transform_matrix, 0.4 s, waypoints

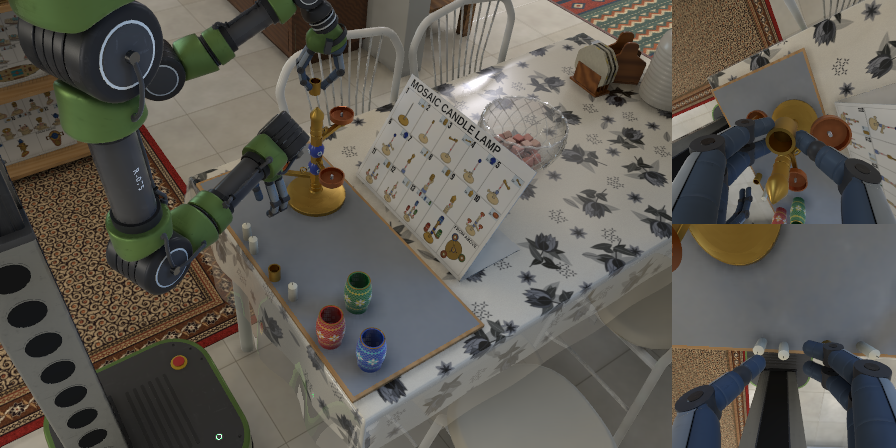R 391 -17 916, 0 0 -100, 14 -99 0, 37, tips 0 -27 145, 12 27 146, -12 26 147. L 618 147 1051, -15 9 -98, 88 -44 -18, 18, tips 0 18 145, 12 -18 146, -12 -17 146. Base. Camera -51 -923 1892, 40 57 -72, 84 -54 3
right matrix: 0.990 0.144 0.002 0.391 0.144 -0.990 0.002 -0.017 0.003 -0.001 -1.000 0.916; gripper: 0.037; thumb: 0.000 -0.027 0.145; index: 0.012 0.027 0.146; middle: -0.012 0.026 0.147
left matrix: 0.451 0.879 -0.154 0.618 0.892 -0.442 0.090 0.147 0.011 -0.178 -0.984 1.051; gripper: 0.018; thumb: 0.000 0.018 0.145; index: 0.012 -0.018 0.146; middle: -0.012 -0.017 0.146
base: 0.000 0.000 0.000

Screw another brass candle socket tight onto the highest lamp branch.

right matrix: 0.990 0.144 0.002 0.392 0.144 -0.990 0.002 -0.017 0.002 -0.002 -1.000 0.916; gripper: 0.036; index: 0.012 0.028 0.146
left matrix: 0.510 0.848 -0.145 0.653 0.860 -0.502 0.095 0.086 0.008 -0.173 -0.985 1.026; gripper: 0.003; thumb: 0.000 0.005 0.140; index: 0.012 -0.007 0.143; middle: -0.012 -0.008 0.143
